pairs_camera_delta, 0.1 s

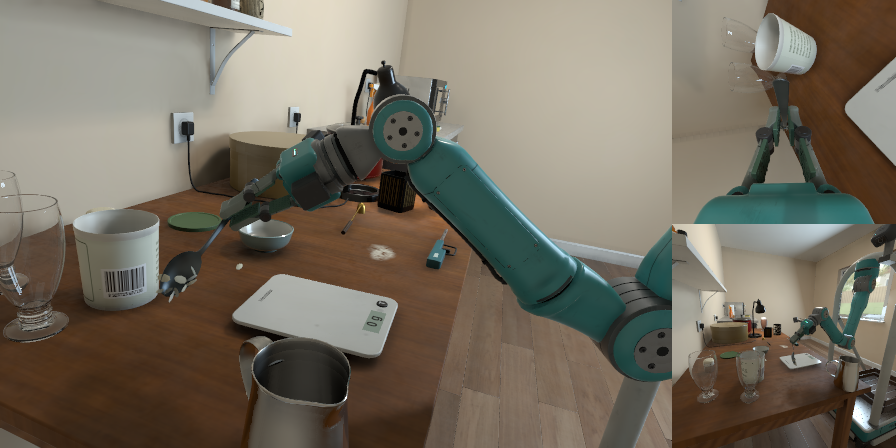R -128 -14 556, -88 42 22, 47 68 56, 9. Camera 351, 9 -94 -32

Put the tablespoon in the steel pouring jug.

position x=+25 y=+2 z=-55 rotation rx=+4.1 ry=-1.6 rz=+2.9 grip=-9
